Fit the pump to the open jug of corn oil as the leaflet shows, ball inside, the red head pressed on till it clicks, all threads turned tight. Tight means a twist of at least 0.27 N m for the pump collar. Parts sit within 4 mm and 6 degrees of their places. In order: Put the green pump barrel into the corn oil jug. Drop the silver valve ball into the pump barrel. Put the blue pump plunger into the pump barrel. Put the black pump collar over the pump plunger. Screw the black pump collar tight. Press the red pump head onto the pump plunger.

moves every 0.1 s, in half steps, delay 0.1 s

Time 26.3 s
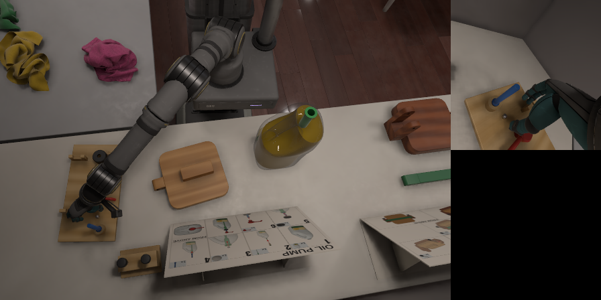C569 R412731287501600500408501461045t513510605i518568605m504568605e484654353

hold
R500506500t500506500i500494500m500494500
R500514500t500511500i500489500m500489500
R500520500t500512500i500488500m500488500
R500522500t500503500i500497500m500498500
R500522500t500505499i500496499m500498499
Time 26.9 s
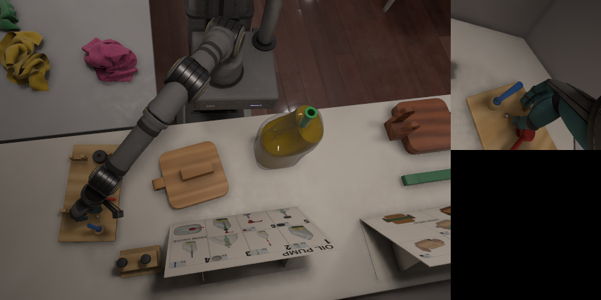C569 R412732287501600500408501461028t513518605i518559606m504559605e484655353

R502520501t500502500i500497500m500497500
R502522501i500498500m500499500
R502522501t501506498i500496499m500498499
R500522500t500502500i500499500m500498500
R500522500t500503500i500498500m500499500
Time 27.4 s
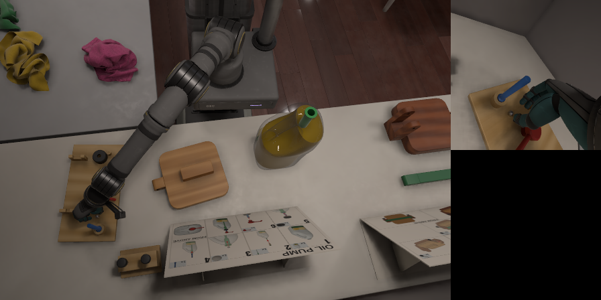C569 R412737287501600500408501461018t513524604i518554605m504557605e484657352

R500522500t500506499i500496499m500498500
R500522500t499500500i500500501m500499500
R500522500t500499500i500501500
R500522500
R500524500
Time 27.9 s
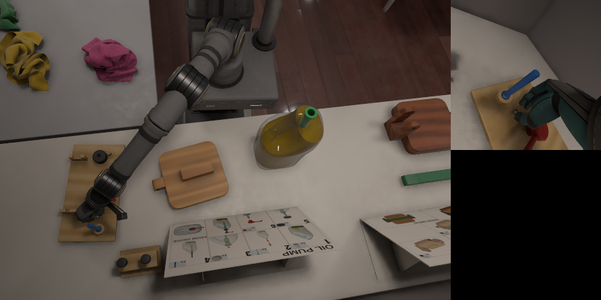C569 R412742287501600500408501461015t513526604i518553605m504555605e483660351

R500526500
R500522500
R500518500
hold
R500506500
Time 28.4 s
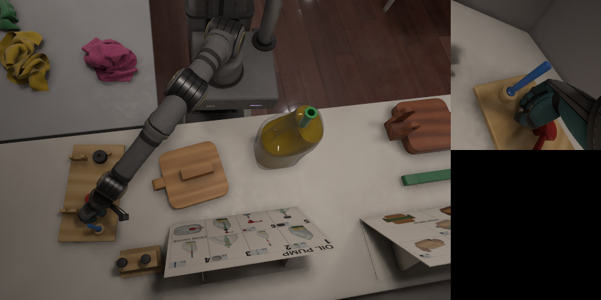C569 R412746287501600500408501461016t513525604i518554605m504555605e483663350

hold
hold
hold
Rt500501500i500498500m500498500
Rt500504500i500496500m500496500
R500500500m500496500
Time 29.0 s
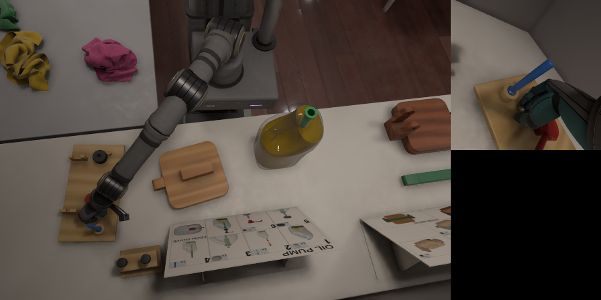C569 R412747287501600500408501461015t513526604i518553605m504554605e483663350

Ri500496500m500496500
Rt500503500i500496500m500495500
Rt500503500i500496500
Rt500499500i500495500m499500500
Rt500502499i500499499m500500499
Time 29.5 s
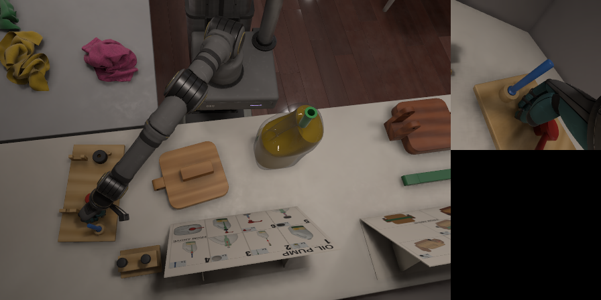C569 R412747287501600500408501461007t513529605i518548605m504549606e483663350

Rt500505498i499498499m500499499
Ri499500499
Ri500499500
Rm500498500
R500498500t500503499i500497499
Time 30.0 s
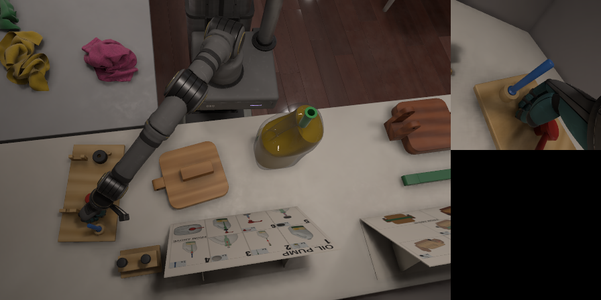C569 R412747287501600500408501461006t513530604i518548605m504549605e483663350

Rt500503500
R500496500
R500494500
R500490500
R500468500
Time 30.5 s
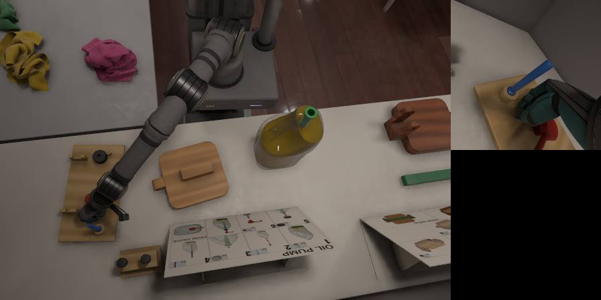C569 R412747287501600500408501461006t513529605i518547605m504549606e483663350

R503438504
R508398511500498500500i500499500m500498499
R517366523
R531348540500494500500
R546342553500494500500
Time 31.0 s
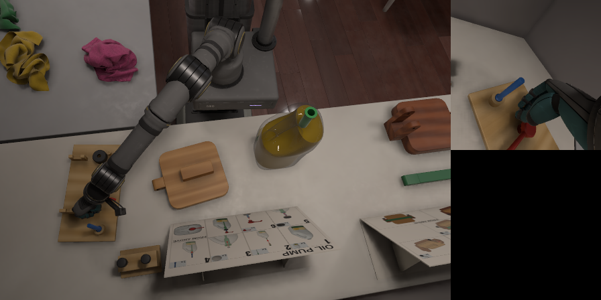C569 R414730289501600500408500460006t513529605i518547605m503549605e485654353

R564348567500492500500t501505498i500497499m500497498
R579356576503490499500t501506498m500497499
R594368582503490499500
R605378583503490499500t500505499
R617390582501490498500
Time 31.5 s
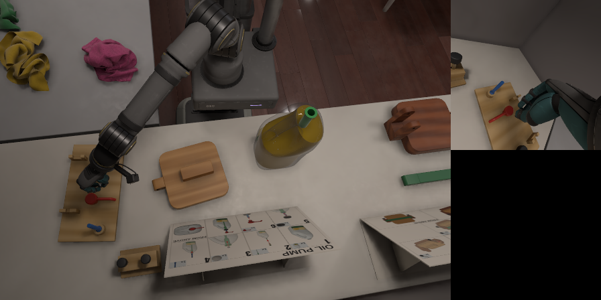C569 R428701302500600500411500454005t513530604i518547605m503548605e497629370

R627400581502490496500
R634410580502490496500
R640418577504490497500
R647426574503490499500
R651430569503490499500
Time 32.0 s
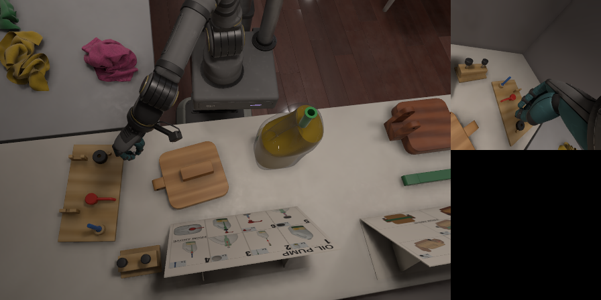C569 R454682318501600500414500448004t513530604i518547605m503548606e504617401

R656436565503490499500
R659440560503490499500
R663448556503490499500
R668454551503490499500
R670460548503490499500
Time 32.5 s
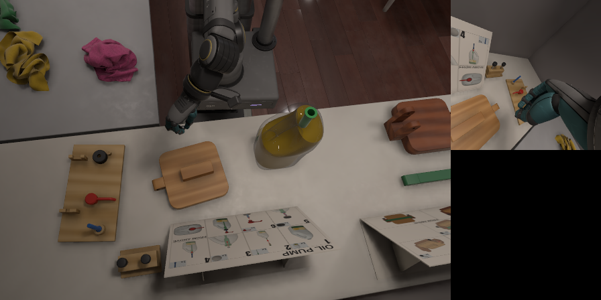C569 R485670331500600500418500442004t513530604i518547605m503548606e500619425

R672464544503490499500
R674470541501490498500t499505498m501496498
R676474537501490498500
R679482532501492498500
R681488528503492499500
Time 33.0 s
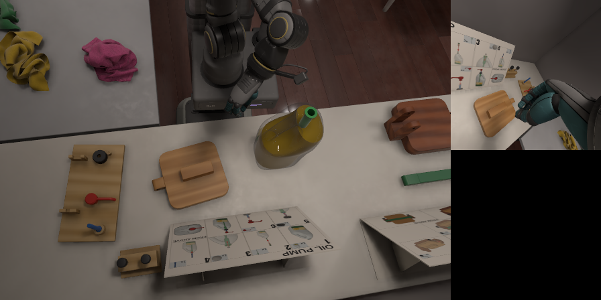C569 R519663339500600500422500437004t513530604i518547605m504548605e500620428

R681496524503492499500
R678504520501492498500
R662514516501492498500
R640524511
R604530507
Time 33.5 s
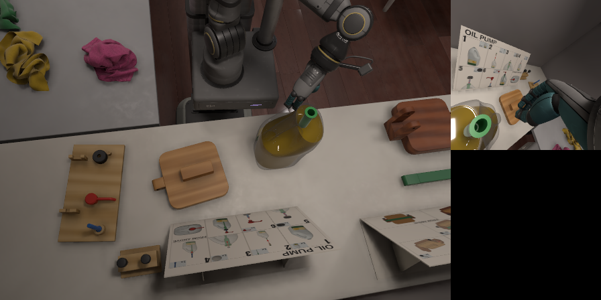C569 R553663344499600500426500433005t513530604i518547605m504548605e508616413

R567534503
R536526501
hold
R503504499501498498500
hold
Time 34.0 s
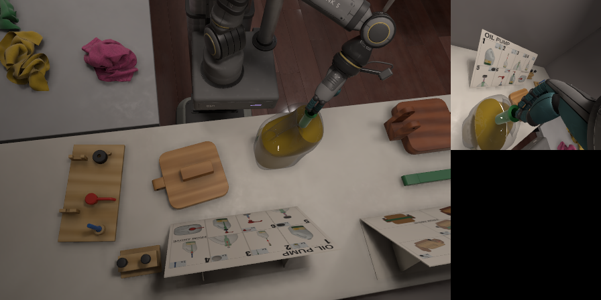C569 R565668344500600501426500432005t513530604i518547605m504548605e515617404

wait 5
R496500498
hold
hold
hold
R496510500
R496520500
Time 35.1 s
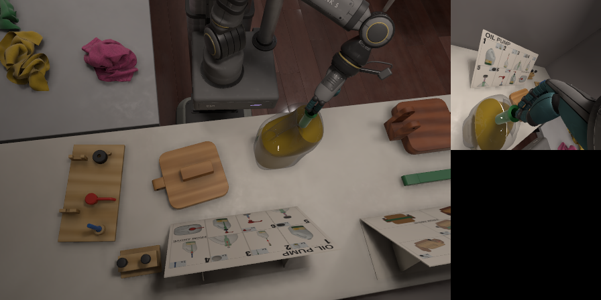C569 R565668344500600501427501432005t513530604i518547605m504548605e515617404

R496522500
hold
hold
hold
hold
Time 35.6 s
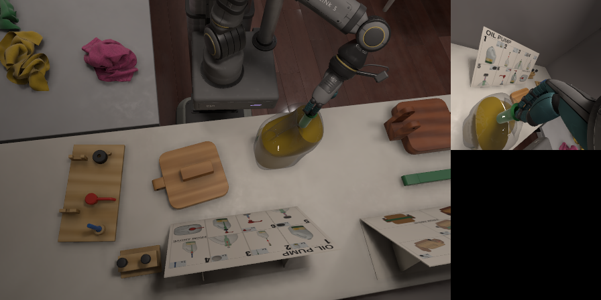C569 R564671344500600501427501432005t513530604i518547605m504548605e515617404

Rt500503499i500499500m500498499
Rt501500500i500499500m500499500
Rt500499500i500501500m500501500
Rt500498500i500502500m500502500
Rt499498500i500503500m500503500
Rt500497500i500504500m500503500
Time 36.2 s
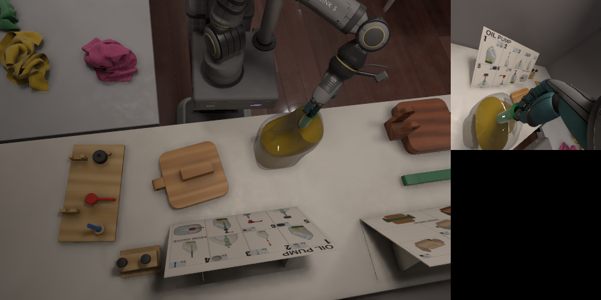C569 R564671345500600501427501432008t513528604i518548605m504550605e515617404

Rt500493500i500509500m500508500
Rt500494500
hold
hold
hold
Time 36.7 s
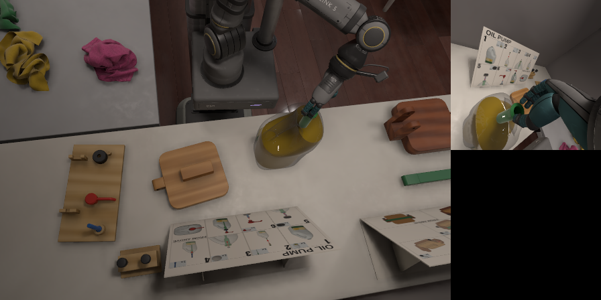C569 R564671345500600501427501432023t513521604i518557605m504558605e515617404

hold
R495490497
R491472495
R469462485498498499500
R438466473498494499500
R400480454500492500500
R371498440500490500500
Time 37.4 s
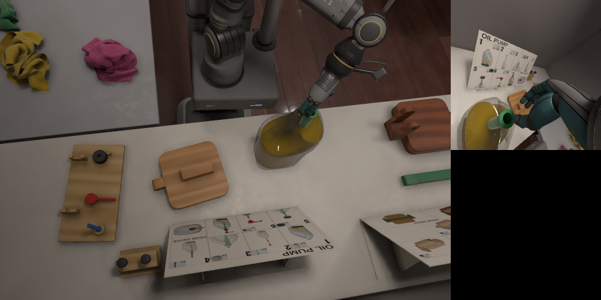C569 R559666342501600500428501431024t513521604i518557605m504558605e513616407

R352510433500490500500
R344520430500490500500
R343526429500490500500
R343530429500490500500e478504520
R343534428497488501500
